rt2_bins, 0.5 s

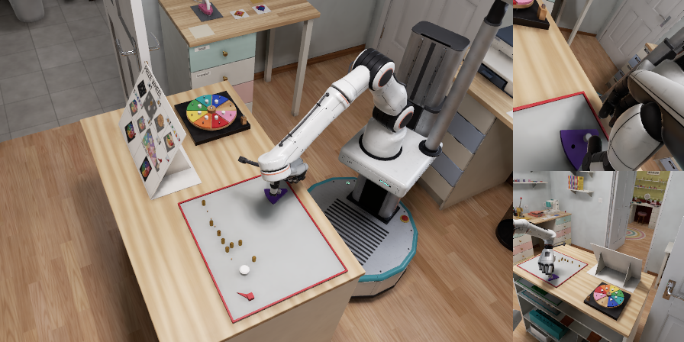R 512 -151 52, -3 -2 -100, -97 -23 4, 20, tips 24 37 155, 25 95 156, 9 62 106, -14 57 94, -30 56 84. Base. Camera 1360 394 1267, -52 -40 -75, -65 75 5

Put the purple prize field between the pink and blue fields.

0 129 133 116 129 129 119 218 128 128 128 128 128 128 128 128 128 128 128 128 128 128 128 128 128 128
